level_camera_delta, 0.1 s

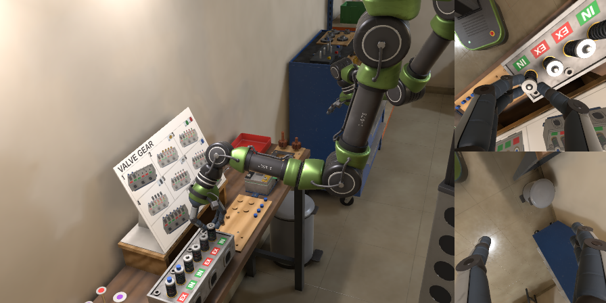R 438 908 1800, -12 96 26, -67 -27 69, 126, tips 0 -75 146, 12 74 147, -12 74 147. L -121 886 1106, 7 100 -2, -92 5 -39, 19, tips 0 19 145, 12 -17 147, -12 -16 147. Base. Camera 1867, -4 50 87, 100 8 0

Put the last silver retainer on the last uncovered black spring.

R500500500 L500500500500500500505t500501500i500497500m500497500 B500500500
